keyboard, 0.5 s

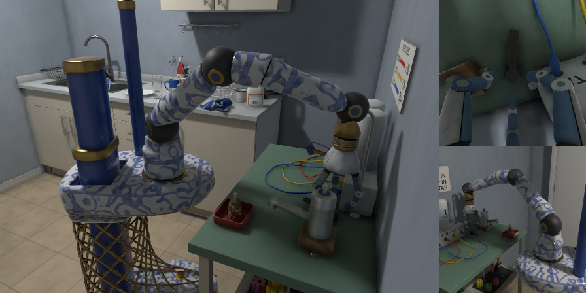R 312 438 691, 0 100 0, 97 0 25, 56, tips 0 -36 147, 31 18 147, -31 18 147. Base. Camera 501, 0 39 92, 100 -1 0

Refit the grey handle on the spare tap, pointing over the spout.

> a2 f42 w1 e1 x13 thumb 0 9 0 index -4 -3 0 middle 6 -4 0
